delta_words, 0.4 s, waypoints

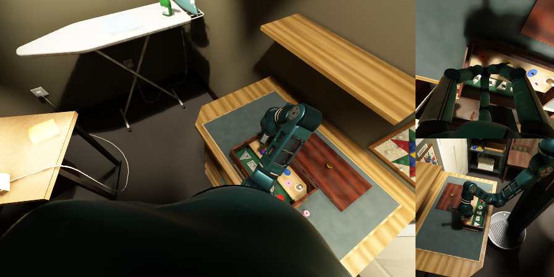R 236 596 359, 1 100 3, 33 2 -94, 15, tips 0 -14 152, 14 8 152, -15 9 152. Base. Camera 703, 0 86 52, 100 0 0

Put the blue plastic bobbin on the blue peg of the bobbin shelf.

R right 62 down 1 near 88 cw 22 close 15t500505497i491498497m510496495 B500500500
